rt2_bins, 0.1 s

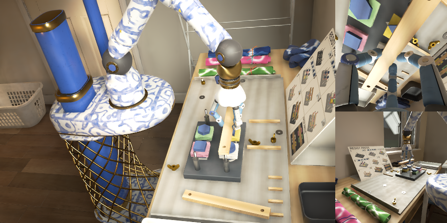R 484 -184 135, -4 0 -100, 100 -2 -4, 28, tips 0 -28 146, 13 13 143, -14 13 143. Base. Camera 604 -1027 830, -29 76 -58, 96 23 -18

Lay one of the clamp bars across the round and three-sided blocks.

0 128 128 126 128 130 128 232 128 128 128 128 128 128 128 128 128 128 128 128
